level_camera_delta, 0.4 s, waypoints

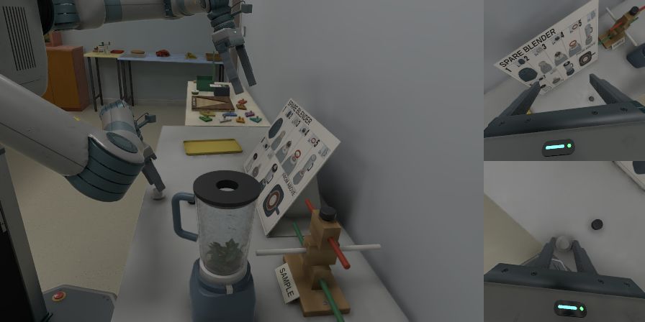R -242 496 880, 29 92 26, 67 0 -74, 44. L 23 189 966, 40 91 -13, -30 0 -95, 128. Base. Camera 550, 3 42 91, 100 -6 0

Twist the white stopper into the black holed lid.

R503524501500500500500 L500500500 B500500500
